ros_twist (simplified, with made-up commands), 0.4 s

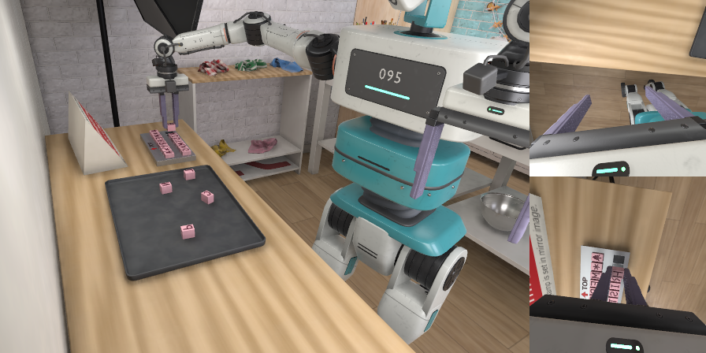R 237 -743 60, 0 0 -100, -97 22 0, 27. L 290 241 255, 0 0 -100, 4 -100 0, 128. Base. Camera 810 375 530, -60 -64 -48, -75 66 6

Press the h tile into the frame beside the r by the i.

right_twist: {linear: {x: -0.001, y: -0.003, z: -0.036}, angular: {x: 0.00, y: 0.00, z: 0.00}}
right_gripper: {position: 0.000}
left_twist: {linear: {x: 0.000, y: 0.000, z: 0.000}, angular: {x: 0.00, y: 0.00, z: 0.00}}
left_gripper: {position: 0.128}
cmd_vel: {linear: {x: 0.000, y: 0.000}, angular: {z: 0.000}}
